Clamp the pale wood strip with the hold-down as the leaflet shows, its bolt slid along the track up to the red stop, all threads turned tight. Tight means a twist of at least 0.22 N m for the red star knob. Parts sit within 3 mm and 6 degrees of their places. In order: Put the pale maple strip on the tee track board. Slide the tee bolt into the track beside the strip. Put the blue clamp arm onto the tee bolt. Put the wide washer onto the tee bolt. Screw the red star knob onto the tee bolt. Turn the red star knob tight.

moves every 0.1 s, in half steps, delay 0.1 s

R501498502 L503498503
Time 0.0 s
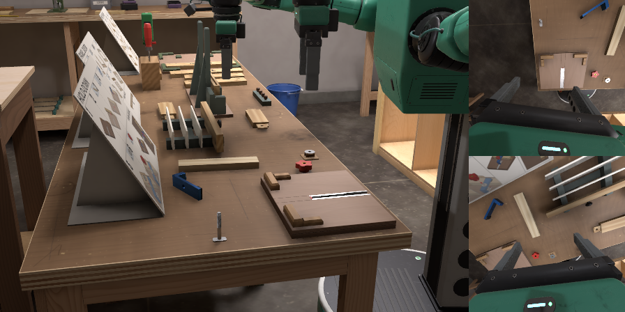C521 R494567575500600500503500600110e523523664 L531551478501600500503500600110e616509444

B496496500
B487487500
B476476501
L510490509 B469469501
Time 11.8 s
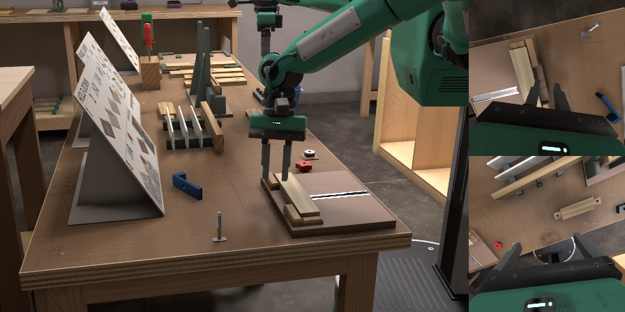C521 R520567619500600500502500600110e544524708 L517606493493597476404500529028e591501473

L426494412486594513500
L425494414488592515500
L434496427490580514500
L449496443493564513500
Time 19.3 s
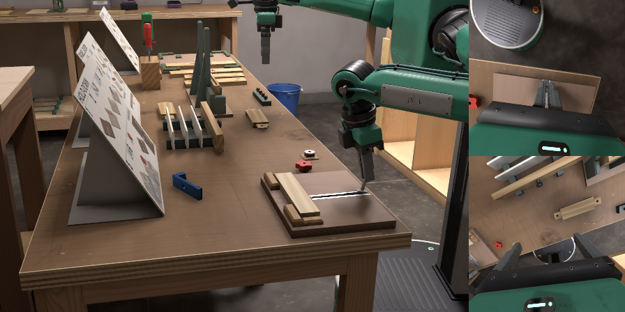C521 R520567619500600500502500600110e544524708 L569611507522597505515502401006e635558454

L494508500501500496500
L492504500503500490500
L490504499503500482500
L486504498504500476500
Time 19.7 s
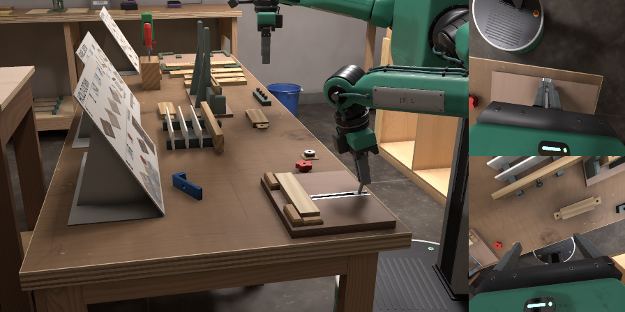C521 R520567619500600500502500600110e544524708 L567612507531595507515502401006e627546453

L484504498503500480500
L480504497501500488500
L476504496
L468504496500500500500
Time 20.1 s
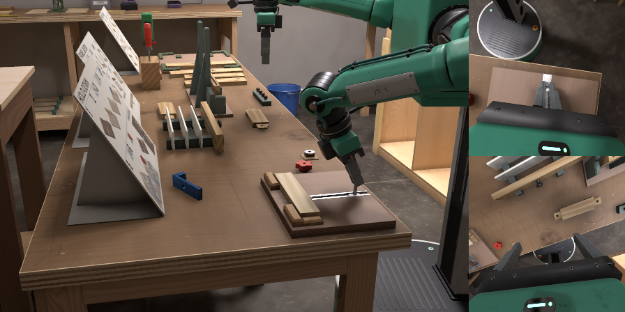C521 R520567619500600500502500600110e544524708 L564612506542590508516502401006e616531455

L454504494
L442504491
L439504490
L442504491
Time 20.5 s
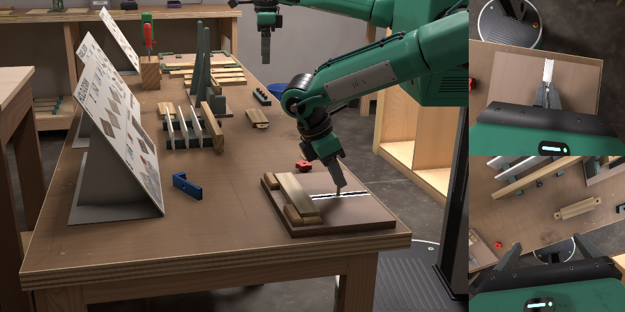C521 R520567619500600500502500600110e544524708 L552612504543590508516501401006e602521461

L458504495
L473504499501500504500
L482504499
L485504500
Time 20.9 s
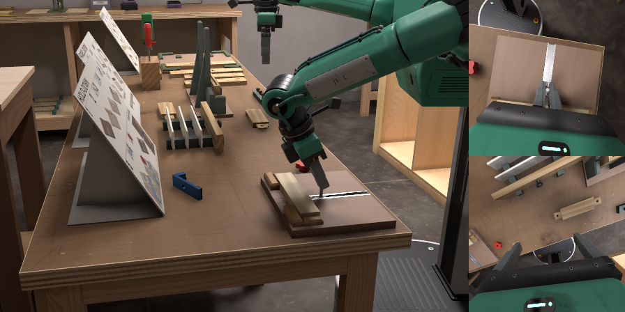C521 R520567619500600500502500600110e544524708 L545612502542590508516501401006e596519464

L491504502
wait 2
L499502502
L501498502501500502519
hold
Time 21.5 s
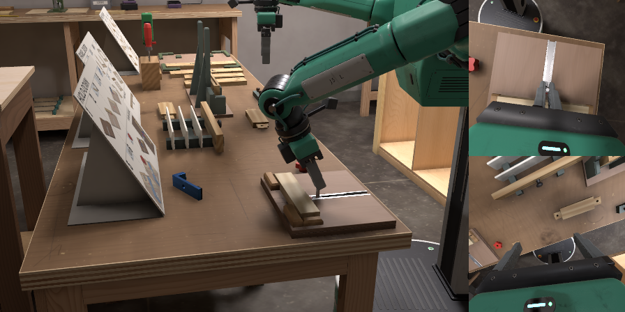C521 R520567619500600500502500600110e544524708 L544612502543590508516501401006e595518465

L501498502
hold
hold
hold
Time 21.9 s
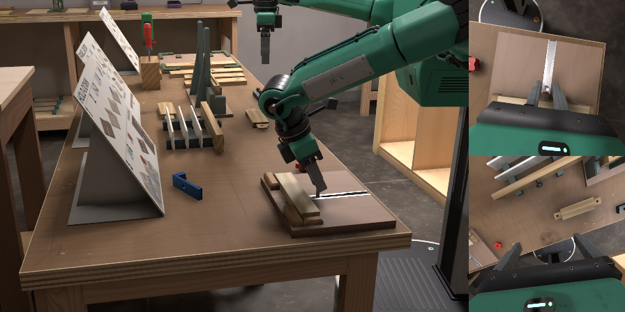C521 R520567619500600500502500600110e544524708 L544612502542590508515502401025e595518464

hold
L500482500
L499460502
L495432503499498502500
